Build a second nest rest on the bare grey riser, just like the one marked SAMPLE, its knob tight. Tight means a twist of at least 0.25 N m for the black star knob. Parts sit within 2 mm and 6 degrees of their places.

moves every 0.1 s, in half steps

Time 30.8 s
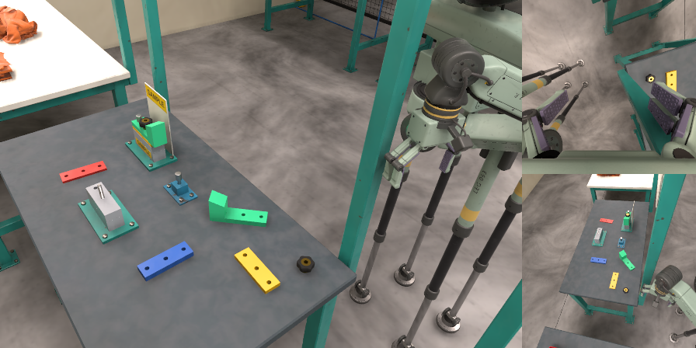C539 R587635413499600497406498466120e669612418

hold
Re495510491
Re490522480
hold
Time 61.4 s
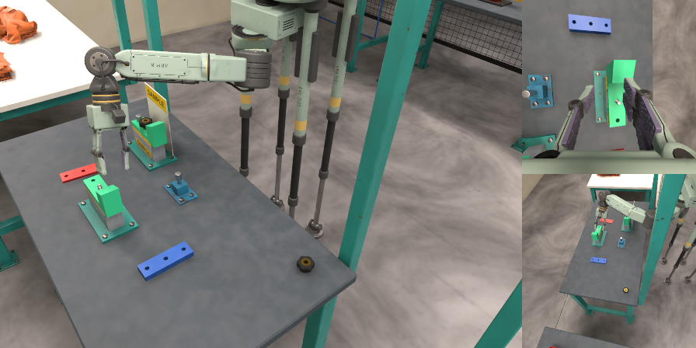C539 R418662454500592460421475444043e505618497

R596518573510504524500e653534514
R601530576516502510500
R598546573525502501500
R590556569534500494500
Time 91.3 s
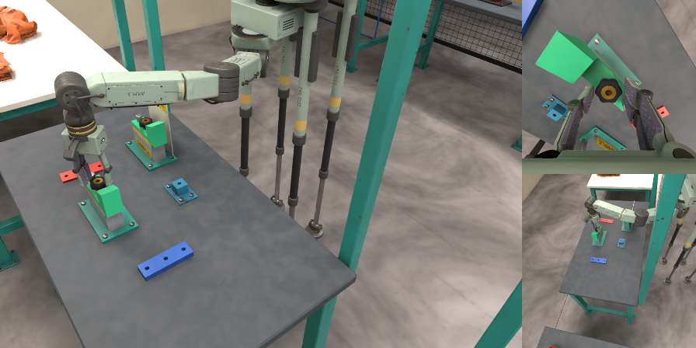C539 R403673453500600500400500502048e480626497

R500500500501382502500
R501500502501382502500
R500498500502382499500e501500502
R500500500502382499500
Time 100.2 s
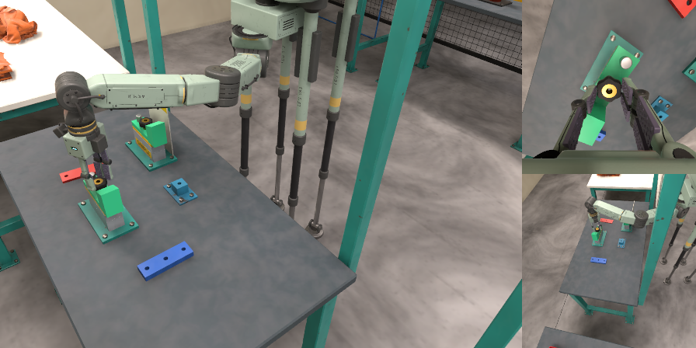C539 R403673453500600500545500589040e480629496

R498500499501620502500
R498500499501620502500
R498500501500618500500
R498500501498622501500
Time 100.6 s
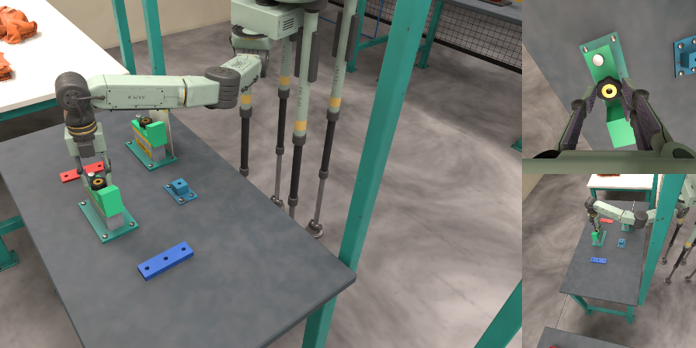C539 R403674453500600500598500521040e480630496

R500500500498622501500
R500500500500620500500
R500500500500608500500
R500500500500568500500
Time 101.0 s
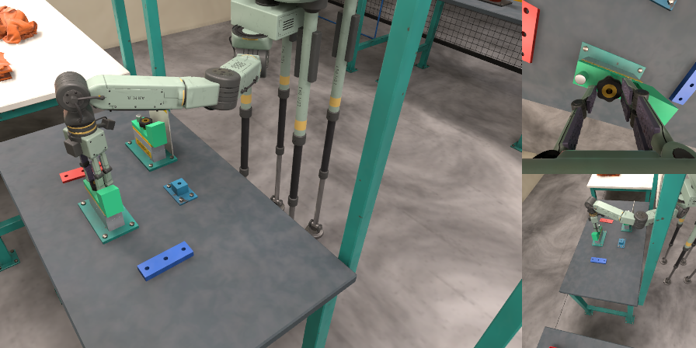C539 R403674453500600500581500442040e480631496

R500500500500526500500
hold
hold
R502498499500478500510
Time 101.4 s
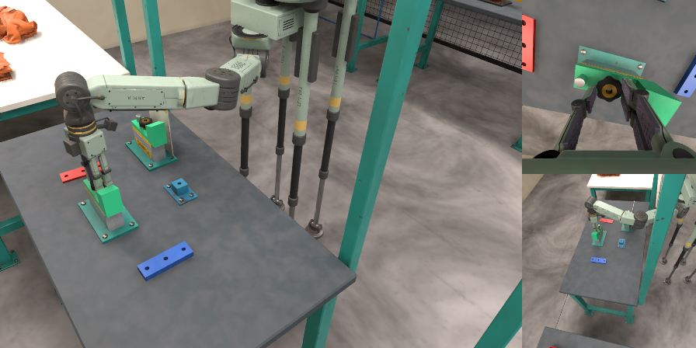C539 R403674453500600500580500439040e480631496

R502498499500452500508
R502498499500420500500
R500498500501394502500
R500500500501382502500
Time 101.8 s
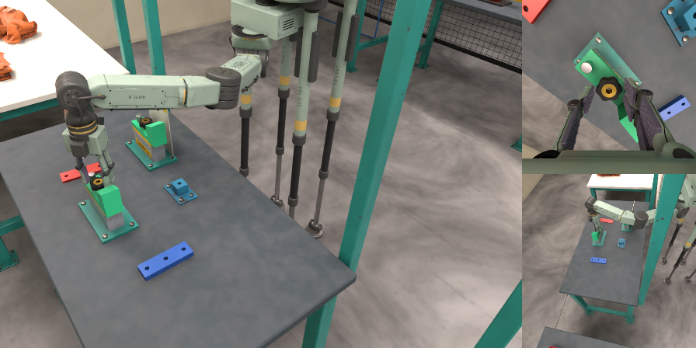C539 R403673453499600500600501501049e481630496

R500500500500382500500
R500500500500382500500e498502499
R500500500500382500500
R500500500502380499500
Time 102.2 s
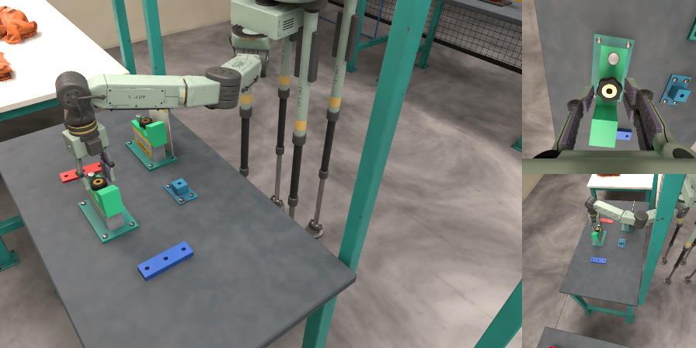C539 R403673453500600500562500578049e481630496

R500498500500382500500
R500500500500382500500
R500500500500380500500
R500500500500380500500
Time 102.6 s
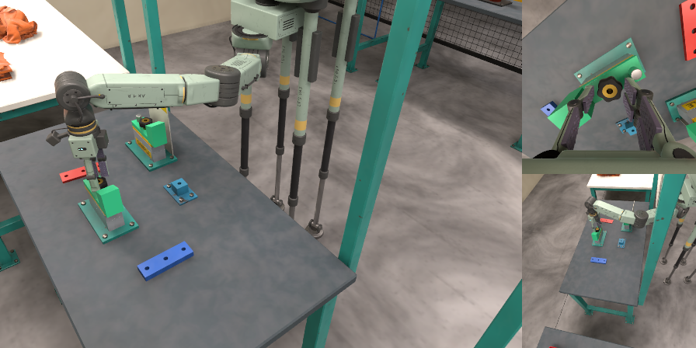C539 R403673453500600500477500597049e480629496

R500500500500382500500
R500500500501384502500
R500500500501382502500
R500500500500382500500
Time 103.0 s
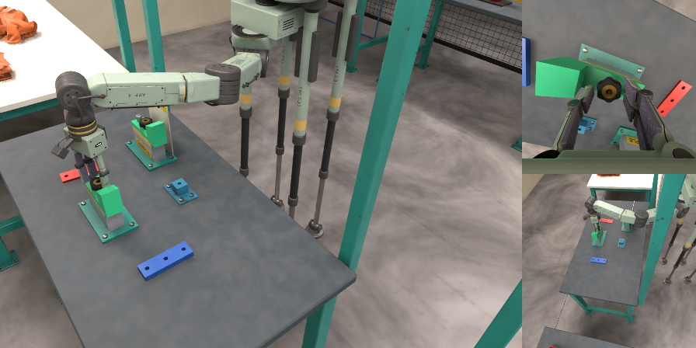C539 R403673453500600500410500543049e481627496

R500500500502380499500
R500500500502382499500
R500500500500382500500
R500500500500384500500
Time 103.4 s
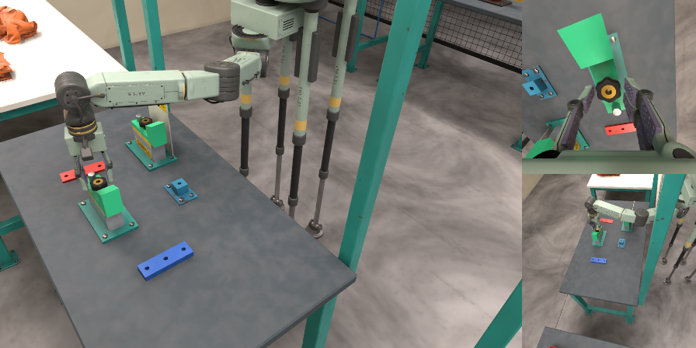C539 R403673453500600500410500457049e481626497

R500500500500384500500
R500500500500382500500
R500500500500388500480
R500500500500410500500
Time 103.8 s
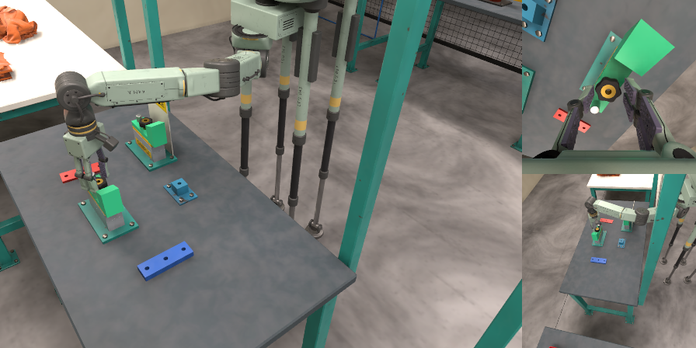C539 R403673453500600500474500403047e481624497

R500498500501436502500
R500498500500468500500
R499500498500490500500
hold
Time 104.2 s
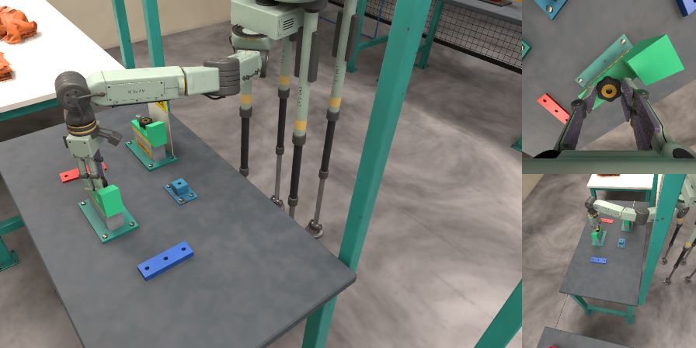C539 R403673453500600500495500400041e481623497

hold
hold
hold
R501500498500546500500
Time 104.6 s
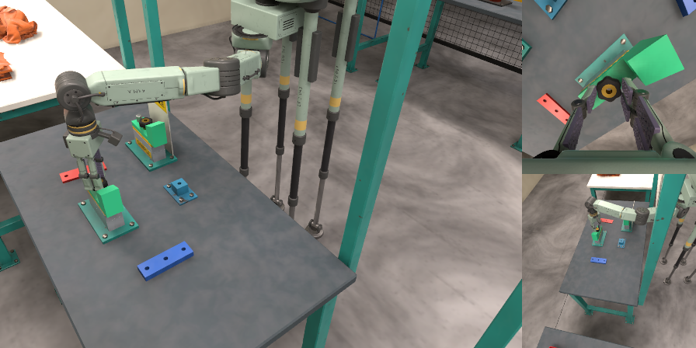C539 R403673453500600500491500400040e481623497

R501500498500594500500
R499500498500612500500
R499500498500612500500
R499500498500614500500
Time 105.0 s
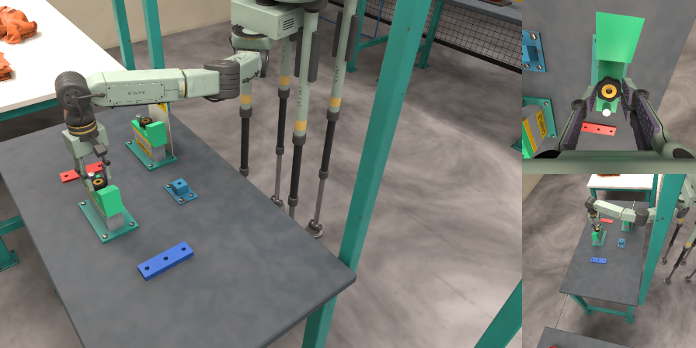C539 R403673453500600500421500438040e481625497

R499500498500612500500
R499500498500612500500
R499500498500614500500
R499500498500614500500
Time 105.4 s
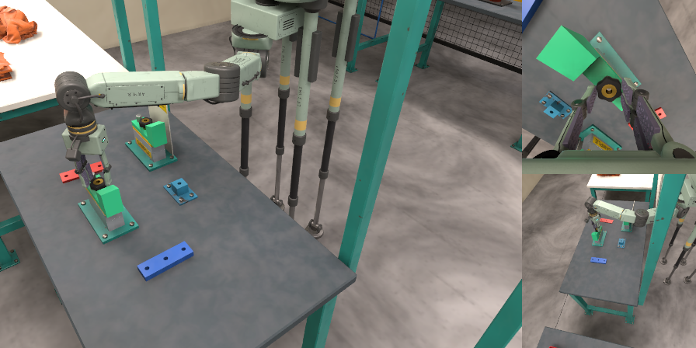C539 R403673453500600500402500518040e481626497

R499500496498612501500
R499500498498612501500
R499500498498612501500
R499500498500614500500
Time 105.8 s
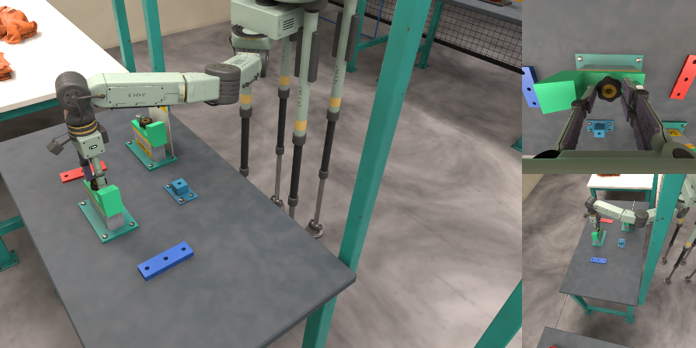C539 R403673453500600500447500585040e481627496

R499500498500614500500
R499500498500614500500
R499500498500614500500
R499500498501612502500
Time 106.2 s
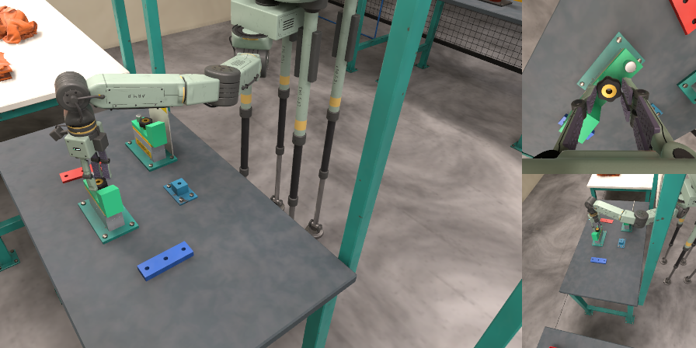C539 R403674453500600500527500596040e480629496

R499500498501606502500
R499500498500588500500
R499500498500566500500
R499500498500554500500
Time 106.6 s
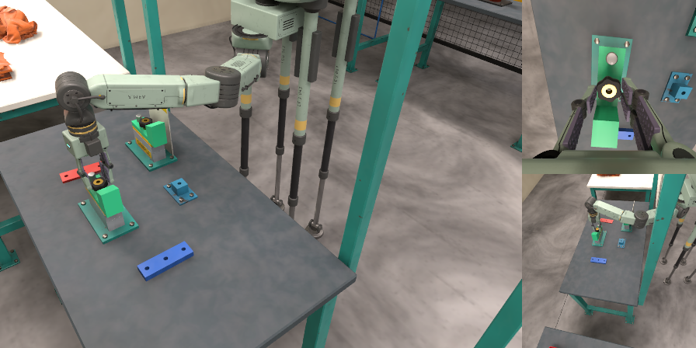C539 R403674453500600500577500564040e480630496

R499500498498554501500
R499500498498552501500
R499500498498550501500
R499500498500550500500
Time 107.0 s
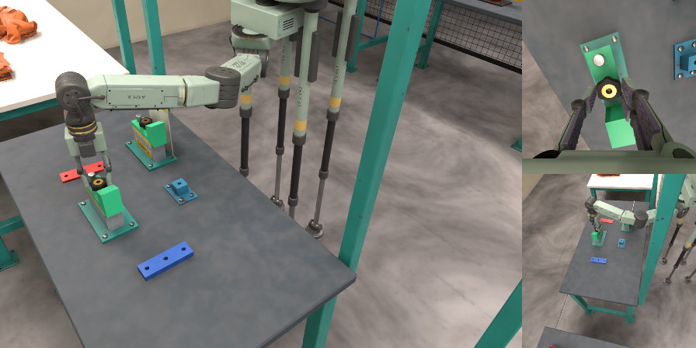C539 R403674453500600500595500531040e480630496

R499500498500550500500
R499500498498552501500
R499500498498550501500
R499500498500490500500
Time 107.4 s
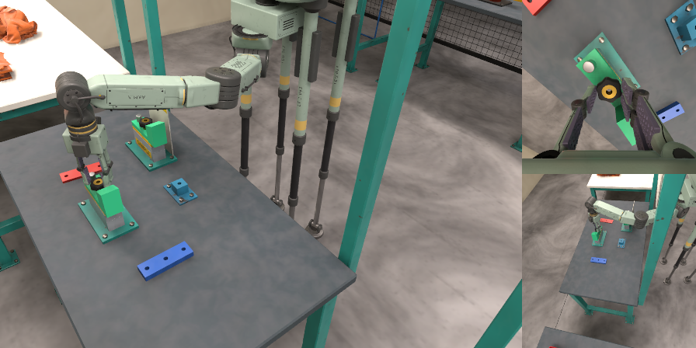C539 R403674453500600500600500499040e480630496

R499500498
R499500498500484500500
hold
hold
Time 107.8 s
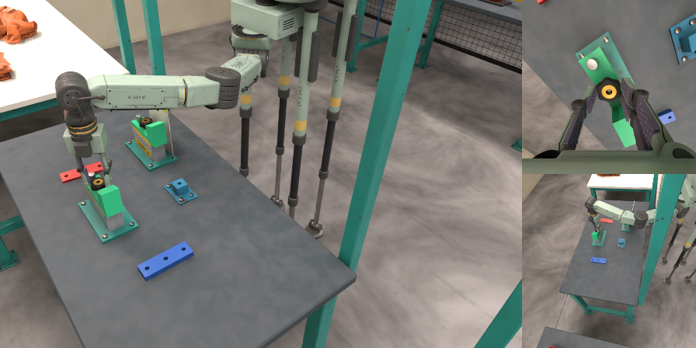C539 R403674453500600500599500512040e480630496

R499498496500522500500
R499498496498544501500
R499498496498536501500
hold
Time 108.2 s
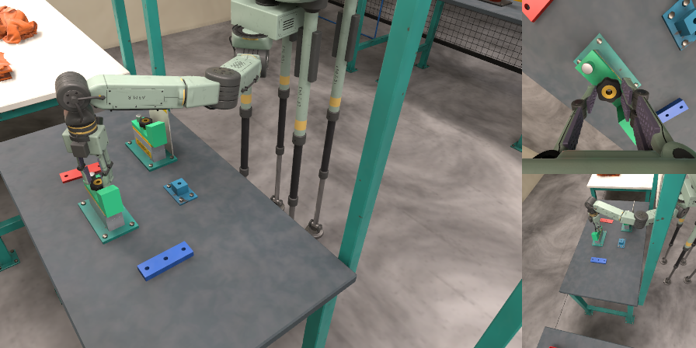C539 R403674453500600501600500492040e480630496

hold
R500500500500500500500
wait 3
R499500498500500500512
hold
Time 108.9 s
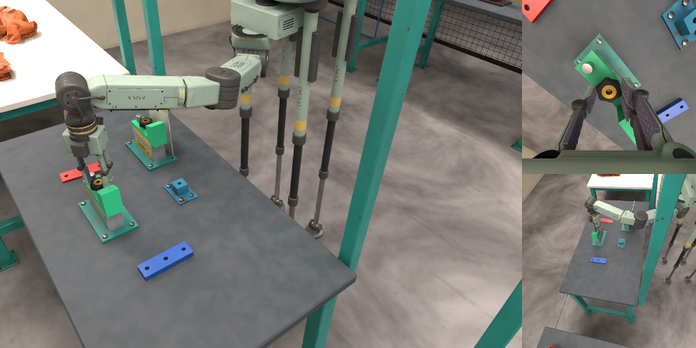C539 R403674453500600501600500492040e480630496

hold
hold
R501498502
R500478500498502501500
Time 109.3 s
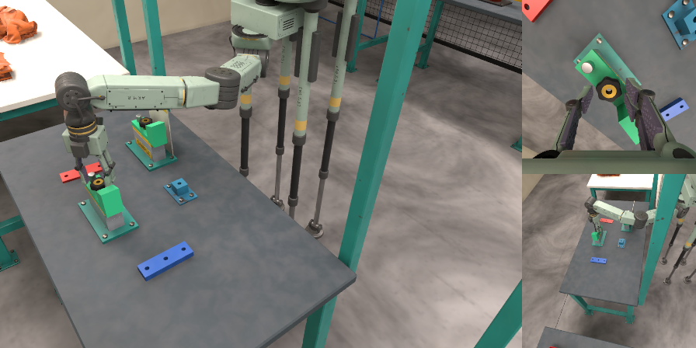C539 R403673453500600501600500492052e480630496

R499454498498502501528
R509434510493502504500
R521428529485500511500
R534430542478500517500
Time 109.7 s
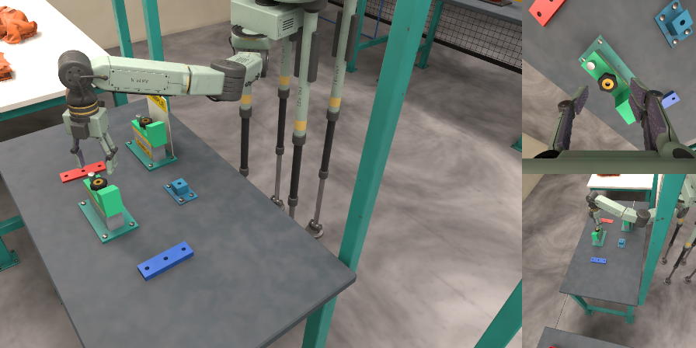C539 R405661456496600494599504491071e486624496

R541442550475500520500
R542450554475500520500
R542456554475500520500
R535466546480500517500
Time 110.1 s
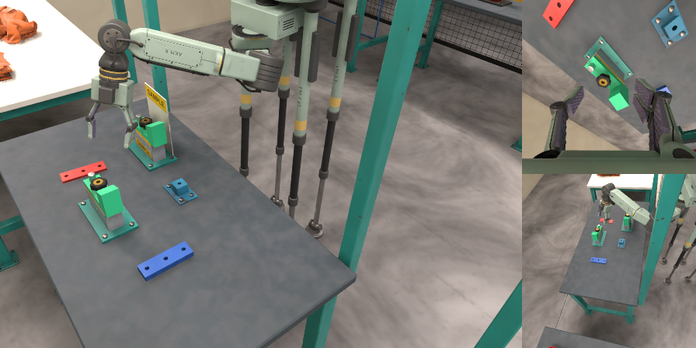C539 R413649467481595474598516489080e510618498

R527474534485500513500
R514486519492500507500
R504496507
hold
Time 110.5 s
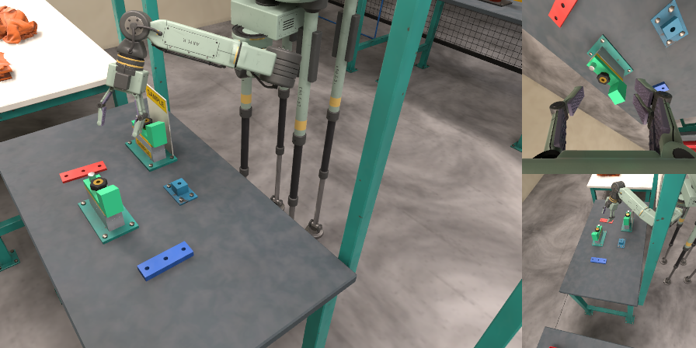C539 R417646472475591466597521487080e518617500

hold
hold
R500500500
hold
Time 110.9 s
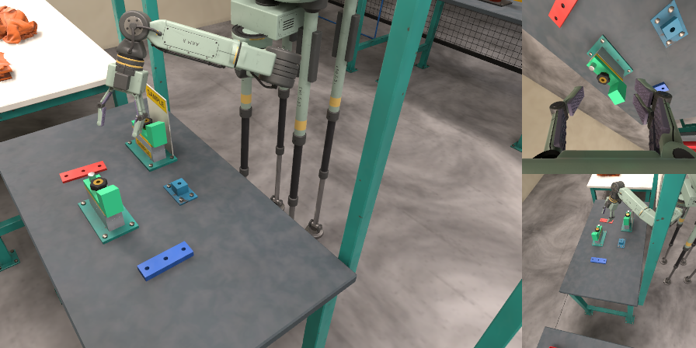C539 R417646472476591467597521487080e518617499

hold
hold
hold
hold
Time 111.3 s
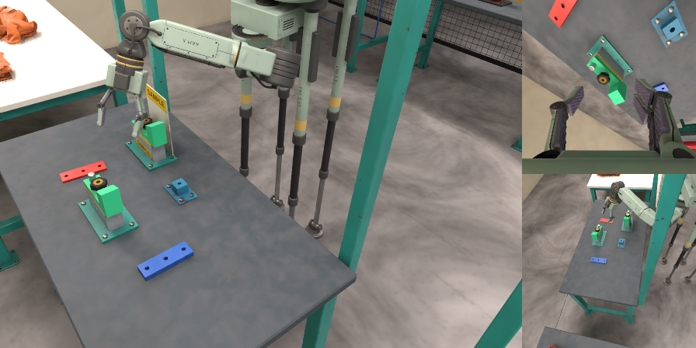C539 R417646472476591467597521487080e518617499

done
